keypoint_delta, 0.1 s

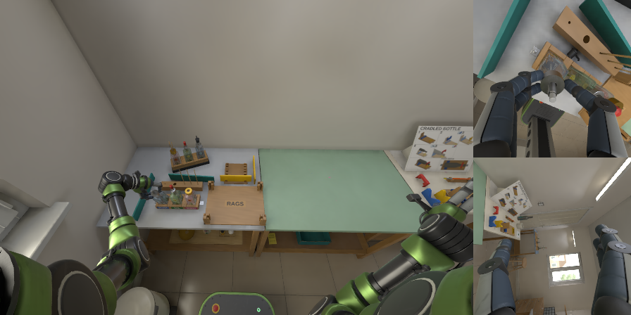R 634 461 263, 81 -4 59, -3 -100 -2, 126, tips 0 -75 146, 12 74 147, -12 74 147. L -425 825 484, 11 98 18, 87 -18 46, 30, tips 0 26 146, 12 -21 147, -12 -22 147. Base. Camera 970, 0 75 66, 100 0 0

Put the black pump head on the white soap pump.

R500500500i500500500m500500500 L500500500485503492515497508t500490496i500506497m500507497 B500500500
